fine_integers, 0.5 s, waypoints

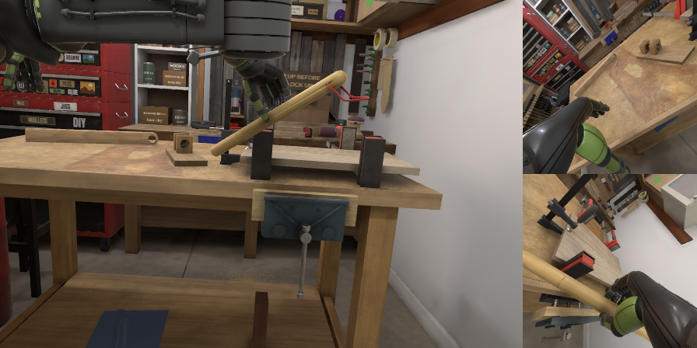R 430 -593 1081, 0 -38 -93, 85 -48 19, 24, tips 16 29 124, 21 67 125, 4 68 125, -13 67 122, -27 65 110. L 492 -9 1110, 0 0 -100, -100 0 0, 96, tips 15 12 123, 21 -106 124, 4 -106 125, -13 -107 122, -28 -104 102. Camera -415 -537 1114, 98 -5 -20, -4 -100 6
43041,-59278,108101,24326,13677,-2731,2417,1619,2850,12390,2091,6749,12522,384,6786,12497,-1271,6720,12162,-2707,6493,10953,49210,-863,110996,22218,-22207,-33,9600,1501,1196,12309,2112,-10564,12424,397,-10617,12530,-1257,-10691,12154,-2817,-10436,10223

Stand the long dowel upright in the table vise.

41249,-66476,111816,18586,13557,-6371,848,1519,4950,11690,2057,5593,12206,437,6279,12309,-1240,6380,12068,-2713,6455,10948,49225,-846,110993,22220,-22207,-11,9600,1501,1196,12309,2112,-10564,12424,397,-10617,12530,-1257,-10691,12154,-2817,-10435,10223
